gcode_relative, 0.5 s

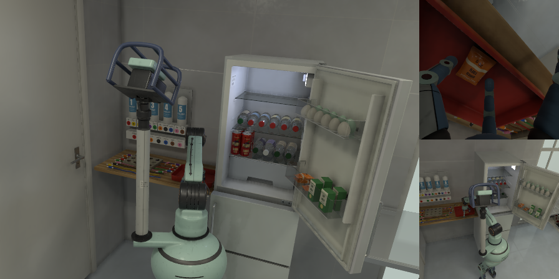R 671 -18 35, 10 -4 -99, 17 98 -2, 111, tips 0 -70 147, 97 56 127, -7 4 147. Base. Camera -1221 38 925, 95 -7 -31, -5 -100 7

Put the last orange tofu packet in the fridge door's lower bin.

G91 G1 X0.0 Y-0.8 Z-13.8 A0.0 B0.0 C0.0 S110.7
